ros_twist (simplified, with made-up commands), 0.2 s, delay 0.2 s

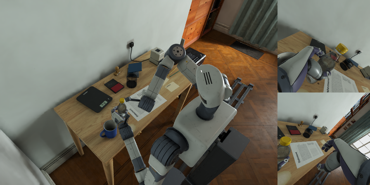R 401 4 296, 18 -21 -96, 58 -77 27, 54, tips 15 12 125, 24 81 125, 6 81 126, -10 40 66, -21 39 59. L 516 95 164, 45 -82 -34, -88 -48 0, 54, tips 16 -12 124, 23 -81 125, 6 -82 125, -10 -43 56, -22 -42 51. Base. Camera -51 565 1145, 45 -50 -73, -69 -72 7

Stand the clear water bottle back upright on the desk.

right_twist: {linear: {x: -0.005, y: -0.003, z: 0.004}, angular: {x: -0.01, y: -0.01, z: 0.01}}
right_gripper: {position: 0.054}
right_thumb: {thumb_x: 0.000, thumb_y: 0.000, thumb_z: 0.000}
right_index: {index_x: 0.000, index_y: 0.000, index_z: 0.000}
right_middle: {middle_x: 0.000, middle_y: 0.000, middle_z: 0.000}
right_ring: {ring_x: 0.000, ring_y: 0.000, ring_z: 0.000}
right_little: {little_x: 0.000, little_y: 0.000, little_z: 0.000}
left_twist: {linear: {x: 0.167, y: 0.130, z: 0.000}, angular: {x: 0.00, y: 0.00, z: 0.23}}
left_gripper: {position: 0.040}
left_thumb: {thumb_x: 0.000, thumb_y: 0.000, thumb_z: 0.000}
left_index: {index_x: 0.000, index_y: 0.000, index_z: 0.000}
left_middle: {middle_x: 0.000, middle_y: 0.000, middle_z: 0.000}
left_ring: {ring_x: 0.000, ring_y: 0.000, ring_z: 0.000}
left_little: {little_x: 0.000, little_y: 0.000, little_z: 0.000}
cmd_vel: {linear: {x: 0.000, y: 0.000}, angular: {z: 0.00}}
